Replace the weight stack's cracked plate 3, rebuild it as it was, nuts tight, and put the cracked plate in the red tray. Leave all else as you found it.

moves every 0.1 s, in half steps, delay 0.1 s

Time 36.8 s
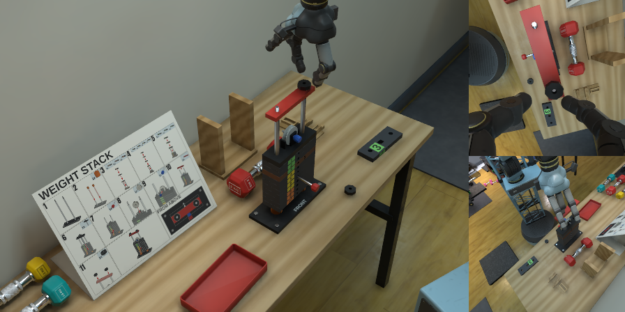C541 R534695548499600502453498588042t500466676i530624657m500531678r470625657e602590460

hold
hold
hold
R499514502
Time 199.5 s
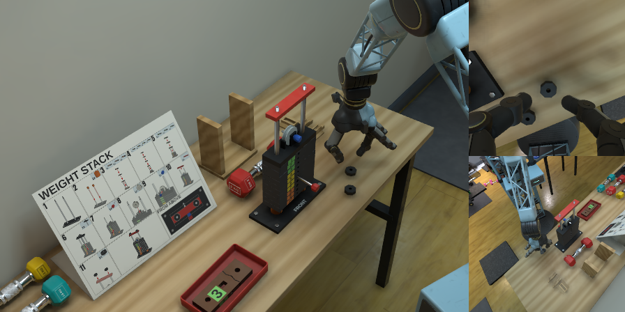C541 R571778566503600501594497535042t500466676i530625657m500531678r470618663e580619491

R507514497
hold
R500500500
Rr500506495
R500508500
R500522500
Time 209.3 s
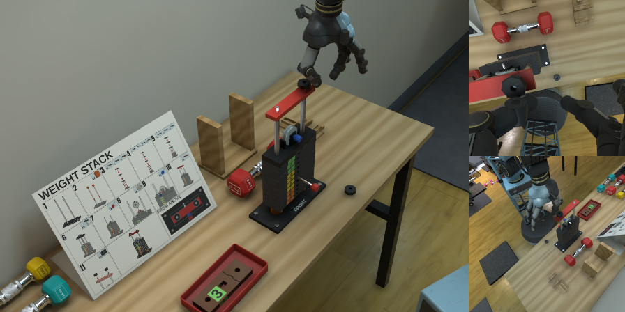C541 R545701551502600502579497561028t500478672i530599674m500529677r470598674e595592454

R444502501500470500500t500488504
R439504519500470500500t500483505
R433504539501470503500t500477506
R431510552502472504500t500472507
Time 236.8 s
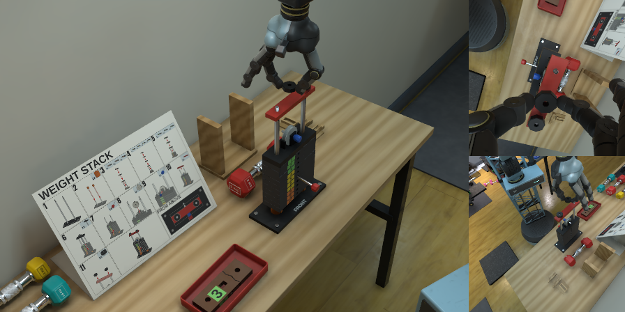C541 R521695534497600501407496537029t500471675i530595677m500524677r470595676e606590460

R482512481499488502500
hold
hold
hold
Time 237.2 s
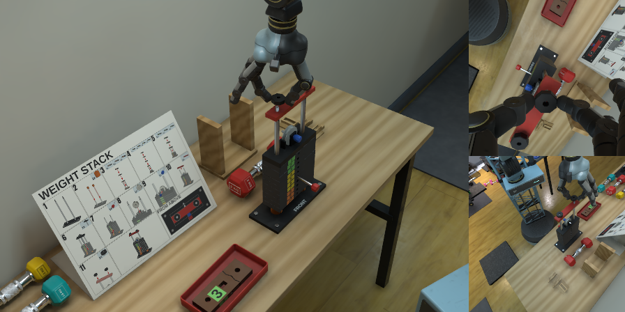C541 R516698529496600501404496526029t500471675i530595677m500524677r470595676e604590460

R497508501
R497518501
R497522501
R499518502500506500500
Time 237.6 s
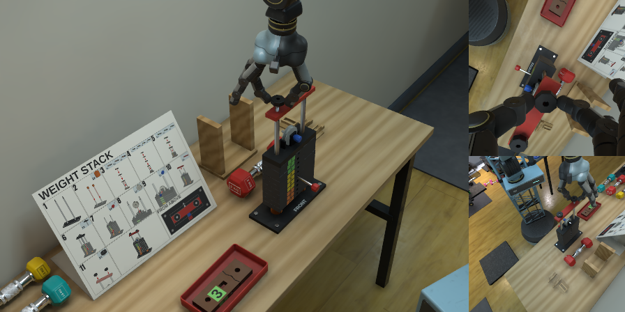C541 R516700529496600501404496527029t500471675i530595677m500524677r470595676e603591460

R500508500500536500500
R500502500500568500500
R500502500500584500500
R500502500500588500500
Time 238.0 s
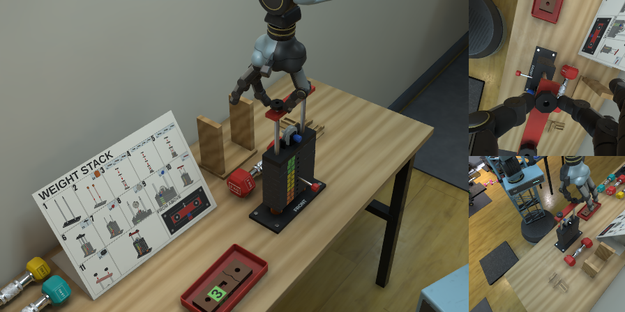C541 R515702529497600501414496550029t500472675i530595677m500524677r470595676e601591460

R500502500500588500500
R500502500499586502500
R500502500499586502500
R500502500500582500500
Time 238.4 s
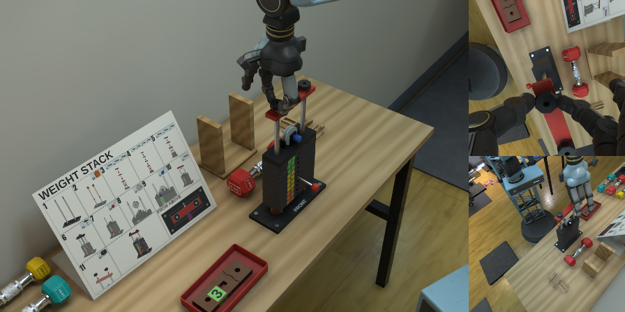C541 R515702529498600503469496595029t500472675i530595677m500524677r470595676e598591456

R500504500500554500500
R500502500500520500500
hold
hold
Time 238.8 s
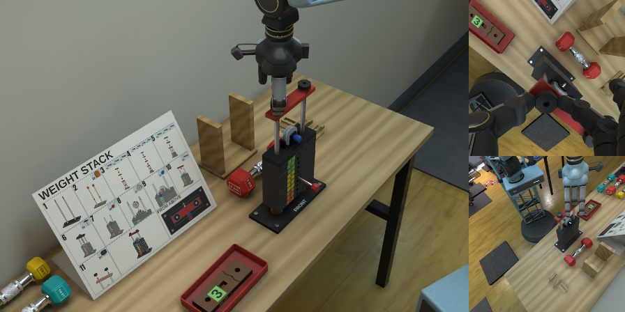C541 R516702529499600504501496600029t500472675i530595677m500524677r470595676e597591455

R481500514500488500500t500504499m500494499
R465498527500478500500t500501500m500499500
R460500538500474500500t500501499m500502500
R472500542500474500500t500502499m500505501
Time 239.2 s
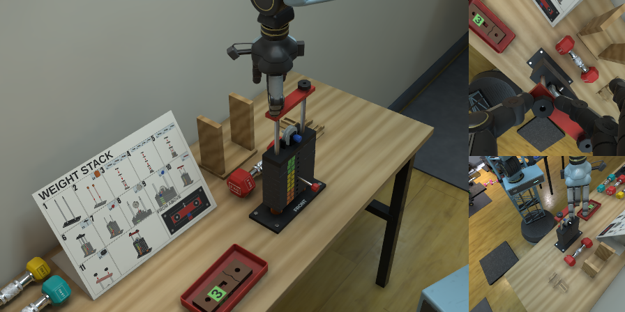C541 R510702532499600503491497600030t500468676i530595677m500521677r470595676e593594459

R489500545502472501500t500502499m500504500
R503500545502472501500m500503500
R519500537501472498500t500500499m500505500
R534500528501472498500
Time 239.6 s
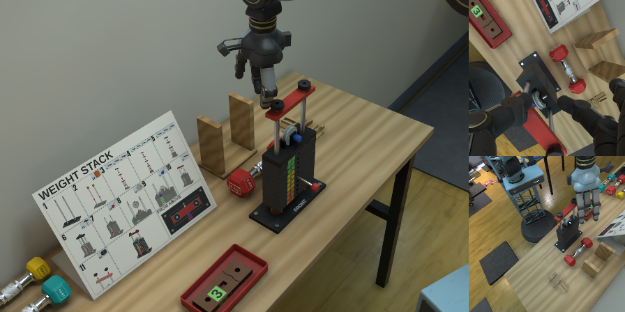C541 R507702540499600503472497596032t500470675i530595677m500526677r470595676e591597465

R539500510502470501500t500494500
R539500492502472501500t500492501
R531500475500472500500t500492502
R522502464500472500500t500491502
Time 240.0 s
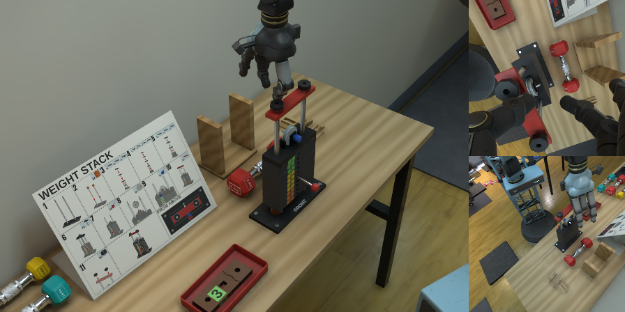C541 R515701542498600503454496589035t500471674i530595677m500529677r470595676e597594464

R505502453500472500500t500491502
R493500450500472500500t500492502
R478500454500472500500
R467500463500474500500t500498501
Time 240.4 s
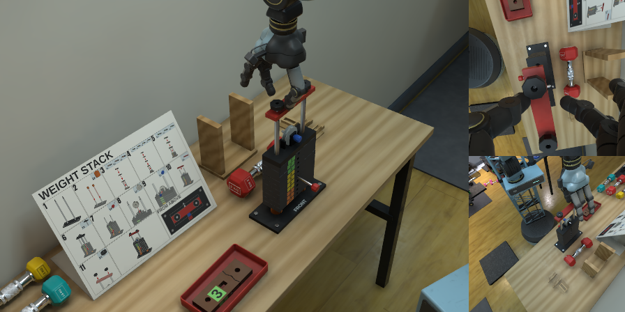C541 R517702534497600503439496579043t500463676i530595677m500529677r470595676e600592460

R461500476500474500500t500501500
R458500487500474500500t500502500
R458500501500474500500t500504499
R461500515500474500500t500505499
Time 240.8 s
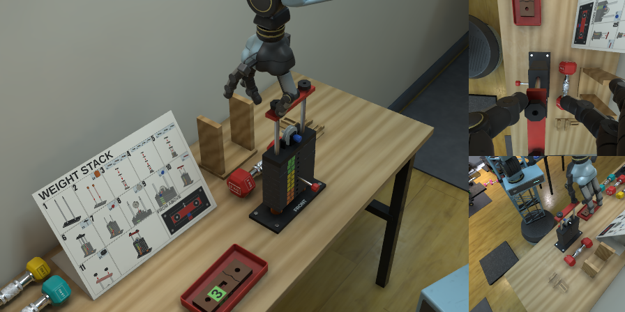C541 R508702528497600502423496563045t500461677i530595677m500529677r470595676e596594462

R474500528500474500500t500507499
R486500539500474500500t500508498
R506500545500472500500t500507498
R523502542500472500500t500503499
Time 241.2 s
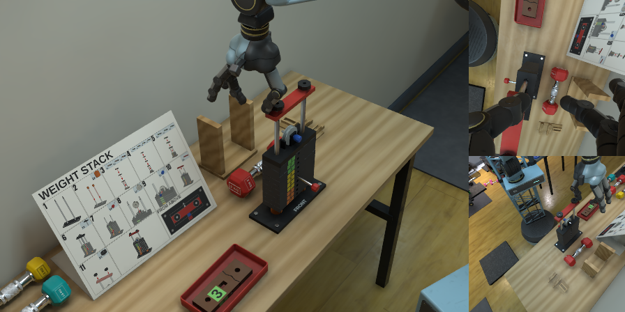C541 R501702533497600501412497548037t500469675i530595677m500529677r470595676e593598467

R535502526502472501500t500498501
R540502508502472501500t500496502
R542500492500472500500t500493502
R541502479500474500500t500491502
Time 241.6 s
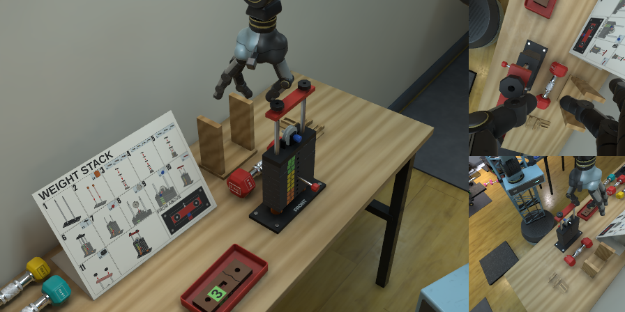C541 R508702538496600501404496529032t500474673i530595677m500529677r470595676e598596468

R532502463500474500500t500490502
R518500452500474500500t500491502
R502502446500474500500t500494502
R491500448498474499500
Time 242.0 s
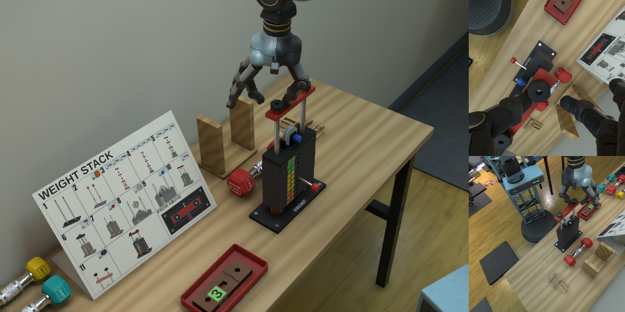C541 R513702531496600501400496509043t500463676i530595677m500529677r470595676e603592464

R482500459498476499500
R471500471500476500500t500502500
R463500483500474500500t500504499
R460500495500474500500t500506499
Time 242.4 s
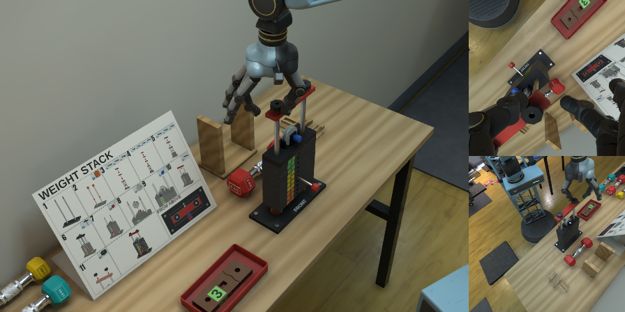C541 R510702523497600500400497492046t500460677i530595677m500529677r470595676e602592463

R462500513500472500500t500509498
R472500532500472500500t500509498
R489502545500472500500t500506498
R504502541499474502500
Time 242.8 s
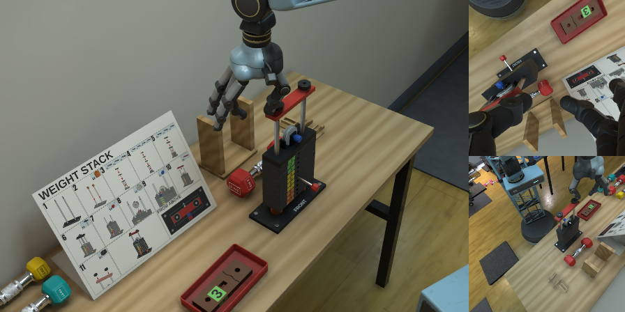C541 R502702523497600499404497473037t500469675i530595677m500529677r470595676e598595467

R507502526501484503500t500496501
R507502512t500494502
R505502503500498500500t500493502
Rt500492502
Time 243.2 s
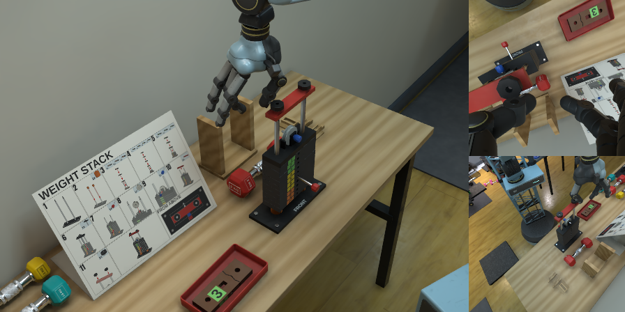C541 R502702529497600498408496462034t500472674i530595677m500529677r470595676e597597471

Rt500492502
R508500503500500500500t500491502
R519502511500490500500t500490502
R535502519500480500500t500489502
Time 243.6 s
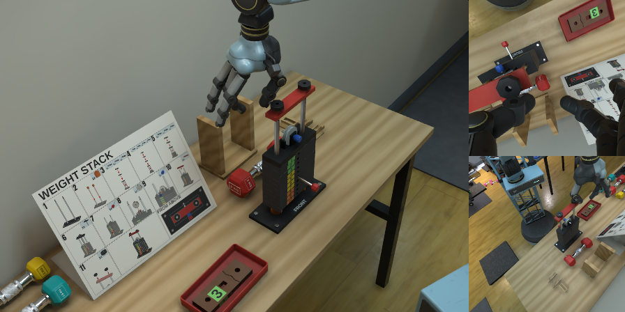C541 R502702529497600498409496460035t500471674i530595677m500529677r470595676e598597471

R549502513500476500500t500488502
R554502498500476500500
R548500479500476500500t500492502
R539500471500474500500
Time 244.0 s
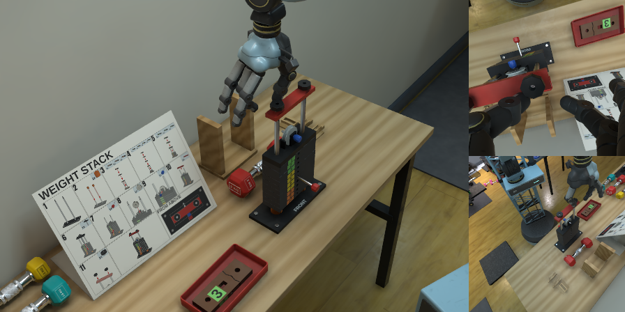C541 R510702531497600498416496445044t500462676i530595677m500529677r470595676e603595471

R526498465500474500500t500504500i500507496m500501500r500507497
R517500461500476500500t500507499i500517491m500502500r500517491
R502500458501474498500i500520488r500520488
R489500459499474497500t500505499i500516490r500518488
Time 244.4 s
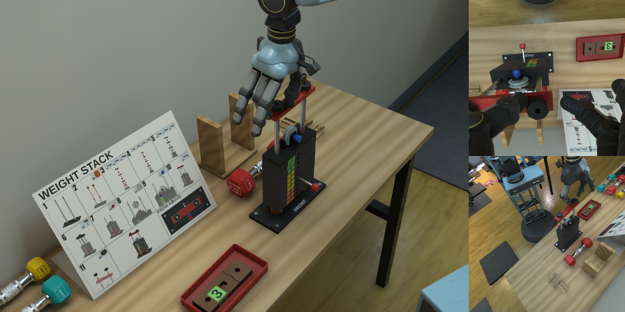C541 R516702523497600498428496430045t500462677i530601674m500530677r470601674e608591466

R476498467498474499500t500506499i500509493
R464500478499474502500t500507499
R456500497502472501500t500508499i500503497
R457500517500470500500i500502498
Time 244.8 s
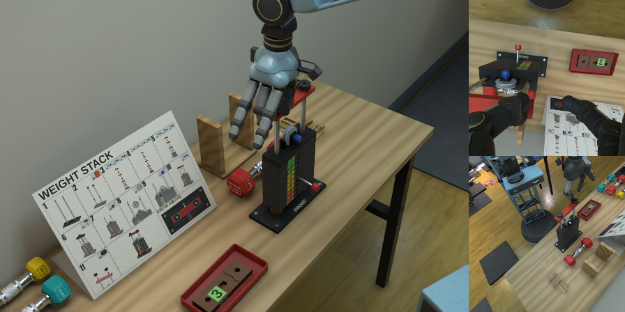C541 R512702515498600497444496417039t500469675i530616664m500531678r470619662e606592466

R473504533500472500500
R490502539499474502500t500497501i500505496
R506500541500474500500t500494501
R520502542500474500500t500492502
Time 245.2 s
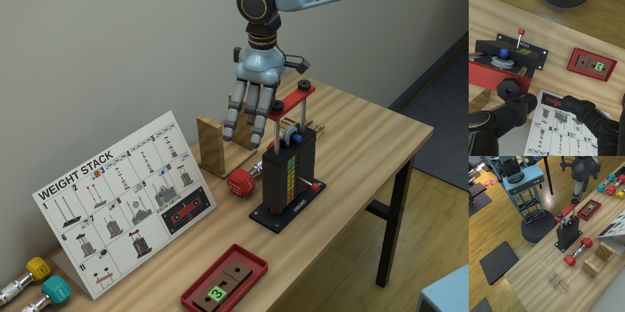C541 R506702520499600497460496408034t500474674i530614666m500531678r470619662e604595471

R536504536500474500500t500489502i500502498
R550502526500474500500t500487502i500502498
R559502509500476500500t500489502
R556502492500476500500t500494501i500502499
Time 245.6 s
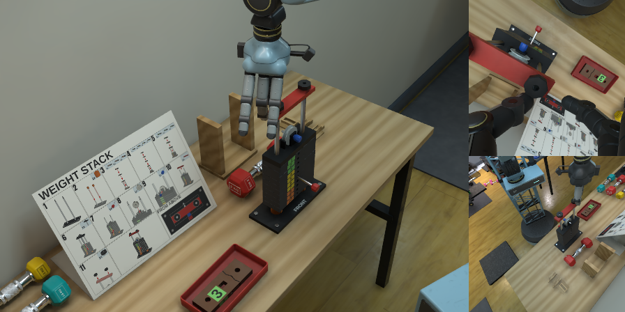C541 R511702527500600497481497402042t500466675i530614666m500531678r470619662e607596474

R544500481500476500500i500502499
R532500473498476499500t500502500i500502498
R521500466498476499500t500505499i500505496
R510500461501474498500t500506499i500505496
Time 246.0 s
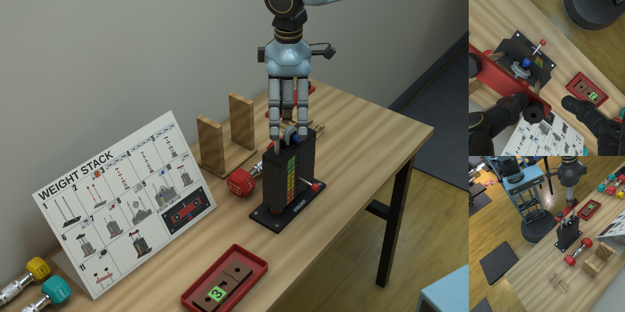C541 R521702523500600496499496400047t500461676i530614666m500531678r470619662e614592470

R491500463501474498500t500507499i500509492
R475500466500472500500t500508499i500505496
R460500480499472502500i500505496
R456502497498472499500i500505496
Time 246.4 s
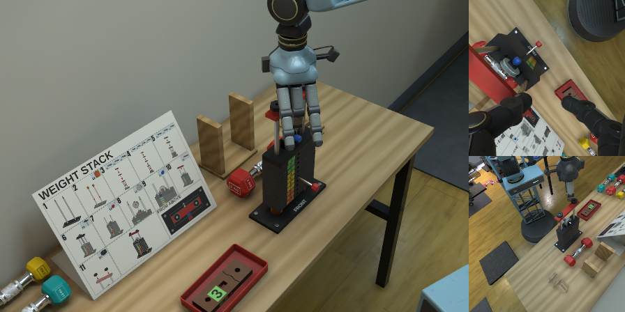C541 R522702516501600497518497402039t500469675i530617663m500531678r470619662e615590467

R464502517498472499500t500497501i500502498
R473502533500472500500t500495501
R488502543500474500500t500493502i500498501
R500502550500474500500t500490502
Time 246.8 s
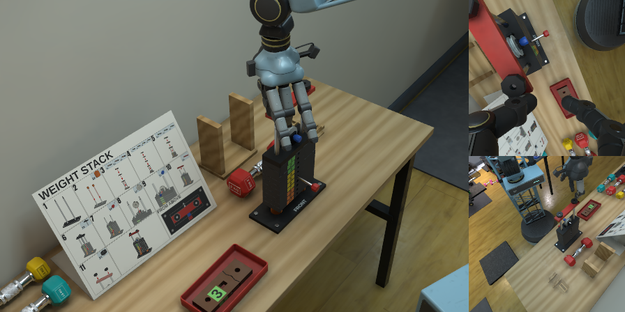C541 R514702517502600497538496408034t500474674i530621661m500531678r470619662e611594473

R519502551500476500500t500489502i500499501
R532502548500478500500t500489502
R524504536500488500500
R503502521
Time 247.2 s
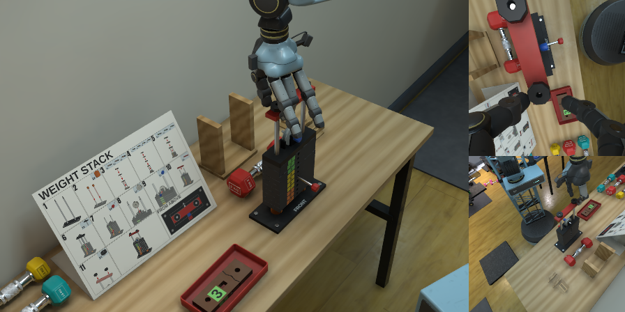C541 R517702527502600497556496417046t500462676i530620661m500531678r470619662e612597479

R492500509t500502500i500501499r500502498
Rt500504500i500503497r500504497
Rt500504499i500504496r500504496
Ri500504497r500504497
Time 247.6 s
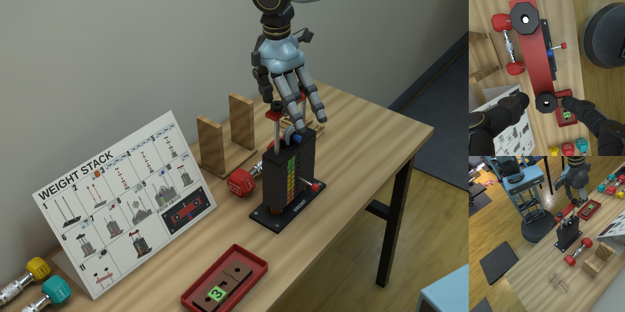C541 R516702529502600497556496417044t500464676i530621660m500531678r470621660e612597480

Ri500503498m500500501
hold
R500500500500492500500t500503500m500498500r500501499
R498498499500480500500m500495499r500499500
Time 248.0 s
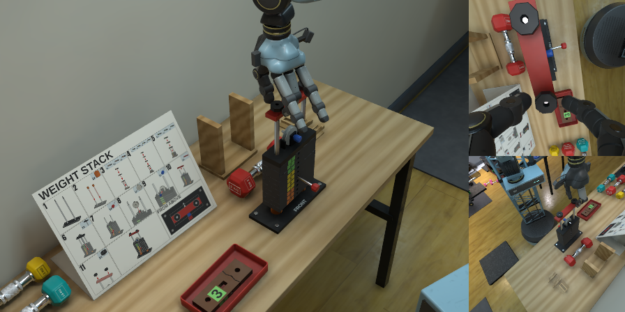C541 R516702529502600497556496417042t500466676i530625657m500531678r470624657e612597480

R498498499500480500500t500511497i500497502m500483495r500496503
R500498500500490500500t500501500i500501499m500498500r500501499
Rt500503500m500502501
Rt500506499i500503497m500490498r500500501
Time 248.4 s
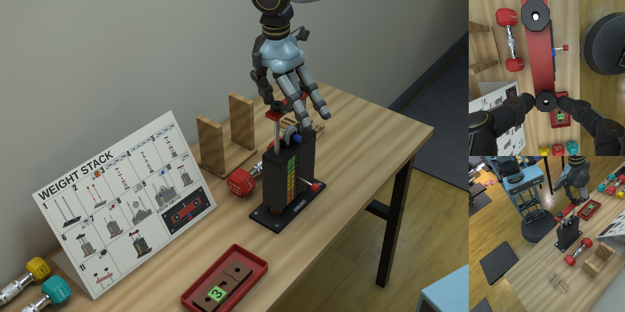C541 R516702529503600497565496424031t500471675i530620661m500525677r470622659e612598481

Rt500518494i500499501m500472489r500494505
Rt500528489i500494505m500458479r500493506
Rt500527488i500492506r500492506
Rt500529488i500492506m500459479r500492506
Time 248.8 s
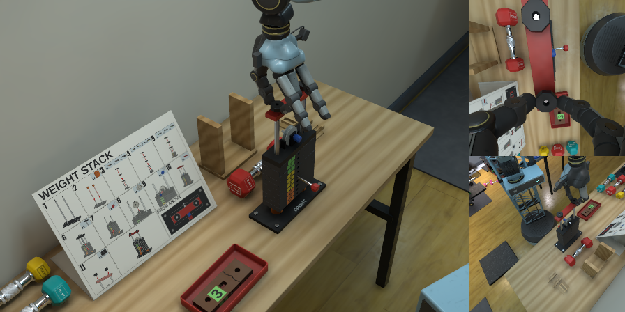C541 R516702529503600497565496424028t500473675i530619662m500523677r470620661e612598481

R500500500i500492505r500492506
Ri500492505m500458479r500492505
R500500500500520500500i500492505r500492505
R500500500500556500500i500492505r500492505
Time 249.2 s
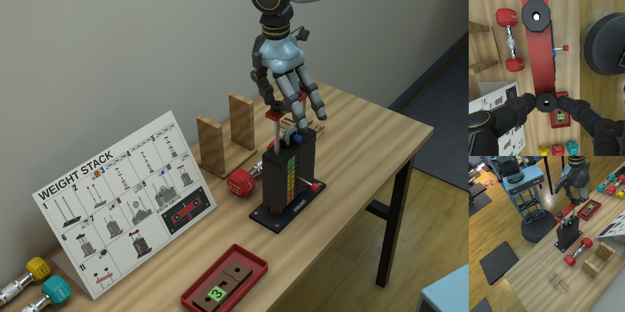C541 R516702529503600497564496423027t500473675i530608670m500524677r470609669e612598481

R500500500500582500500i500493504r500492505
R500500500500592500500r500492505
R502500501500592500500
R502500501500590500500i500497501r500496502
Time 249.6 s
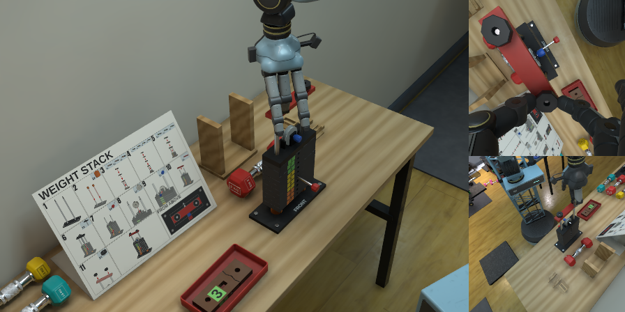C541 R516702529501600496517496402027t500474675i530601674m500524677r470601674e610596477

R500500500500590500500
R500500500500592500500i500497501r500499500
R500500500500590500500i500496501m500458478r500499500
R500500500500588500500
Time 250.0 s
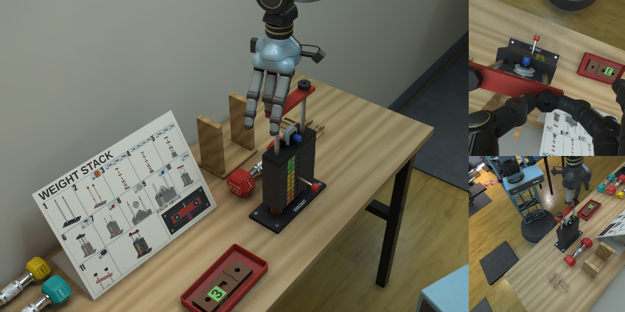C541 R516702529499600497444497417027t500474675i530597675m500524677r470597676e607594470

R500500500500586500500i500498501r500498501
R500500500500586500500
R502500501500588500500
R502500501499588502500
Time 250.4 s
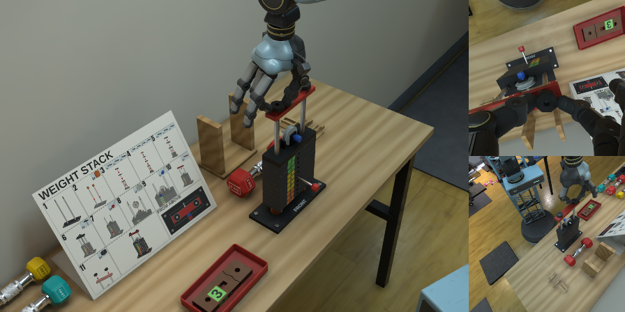C541 R516702529497600498408497461027t500474675i530595676m500524677r470596676e606593467

R500500500500584500500
R500500500500584500500
R500500500500584500500
R502500501500584500500
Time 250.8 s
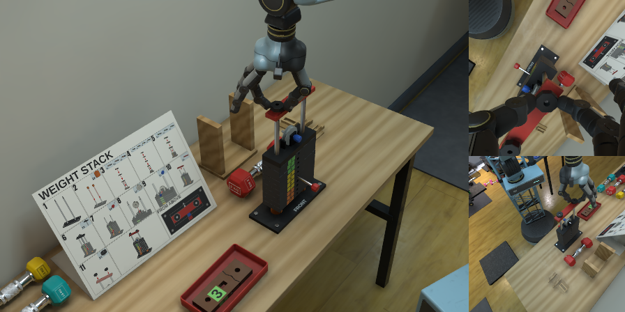C541 R516703529497600501403497525027t500474675i530594676m500524677r470595676e603591462

R502500501500584500500
R500500500499584502500
R500500500499584502500
R502500501500584500500
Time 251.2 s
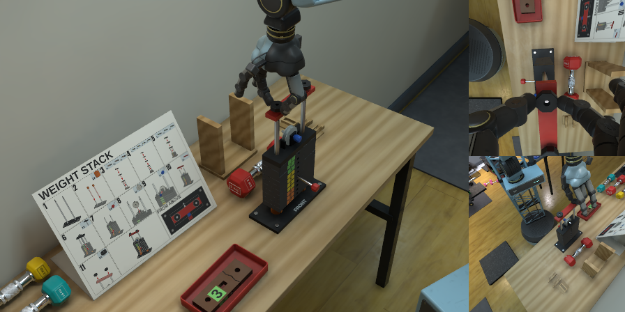C541 R516703529497600503443496582027t500474675i530594676m500524677r470595676e600591458

R500500500498584499500
R500500500498578499500
R500500500500550500500
hold
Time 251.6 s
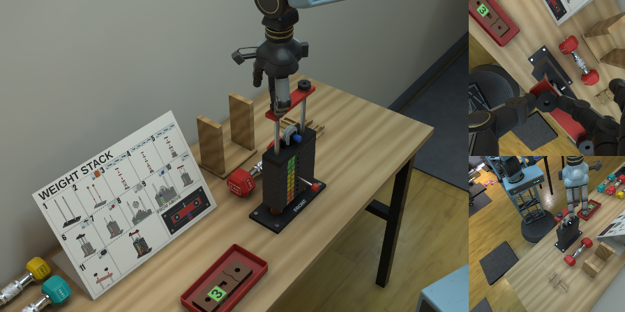C541 R516703529500600503493497600026t500474675i530594676m500524677r470595676e597591456

hold
hold
R500500500500502500500t500514495m500477491
Rt500501500m500499500
Rt500499500m500501500
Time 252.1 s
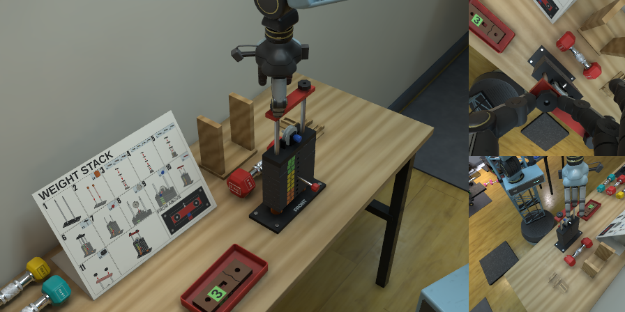C541 R516703529500600504500496600028t500473675i530594676m500524677r470595676e597591455

hold
Rt500499500
Rm500500499
Rt500496500m500503500
hold
Rm500503500
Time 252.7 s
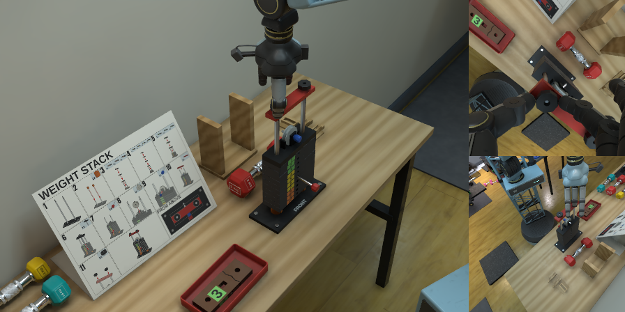C541 R516703529500600504501496600036t500469675i530594676m500528677r470595676e597591455

Ri500513494r500512493
R502498501500480500500t500499500i500517491m500502500r500517491
R502498501500446500500t500498501i500517490m500502501r500521487
R502500501500422500500i500514490r500516489
R500500500500416500500i500513490r500511491
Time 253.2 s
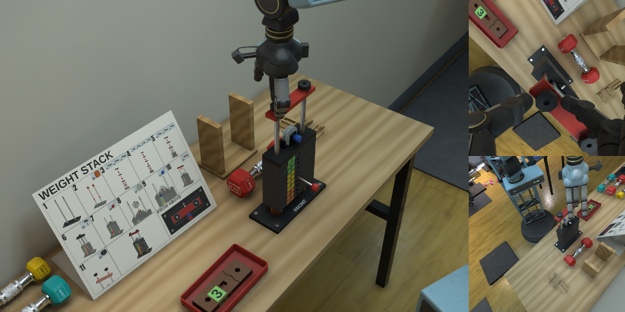C541 R516702529499600503483497598039t500468675i530609669m500530677r470611668e598591456

R500500500500416500500i500511491r500509493
R500500500502414501500i500508494r500506495
R500500500502414501500
R503500499500416500500
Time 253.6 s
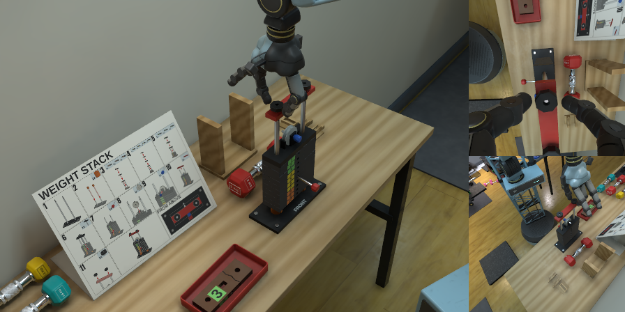C541 R515703529497600502427496568042t500466676i530623659m500532678r470624658e601591459

R503500499500416500500
R500500500500414500500
R500500500501414498500
R499500502501416498500
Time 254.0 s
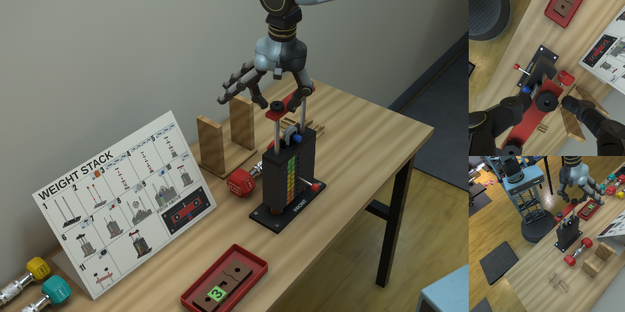C541 R516703529496600500401496511042t500466676i530625657m500532678r470624657e604591463

R499500502500416500500
R502500501500414500500
R500500500500412500500
R500500500500418500500t500502500m500498500
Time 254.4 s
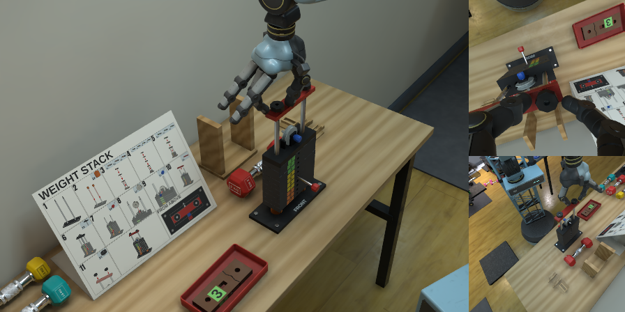C541 R516703529497600498419497442042t500466676i530625657m500531678r470624657e607593469

R500500500500450500500t500505500m500495500
R500500500500482500500t500509500m500491500
Rt500505500m500495500
Rt500505500m500499500
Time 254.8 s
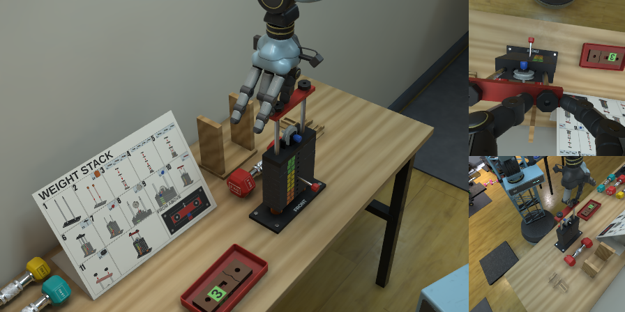C541 R516702529498600497441496419034t500470676i530625657m500527678r470624657e607594471

Rt500505498m500491497r500499501
Rt500516494i500496503m500474490r500495504
Rt500526489i500493506m500459480r500493506
R500500500500508500500t500529487i500493506m500456477r500493506
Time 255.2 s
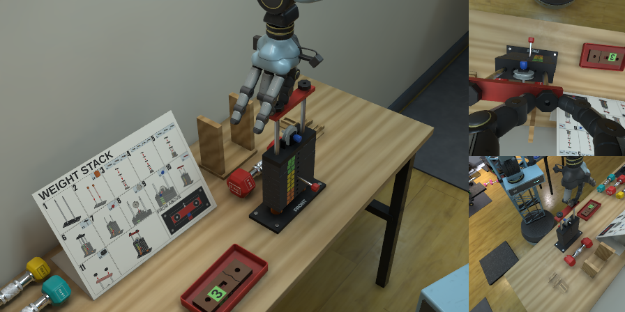C541 R516703529498600497441497419028t500473675i530622659m500525678r470622659e607594471

R500498500500538500500t500529487i500492506m500456477r500492506
R501498498500570500500i500492506r500492506
R501498498500586500500i500492506r500492506
R501498498499590502500i500492505r500492505
